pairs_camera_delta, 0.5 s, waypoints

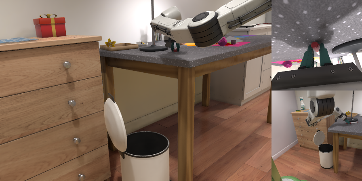R 213 -227 1253, 22 49 84, -96 -4 28, 20. Camera 919, -5 -96 -28

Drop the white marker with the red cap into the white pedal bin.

position x=-2 y=-42 z=-12 rotation rx=+0.0 ry=+0.1 rz=-0.5 grip=-20
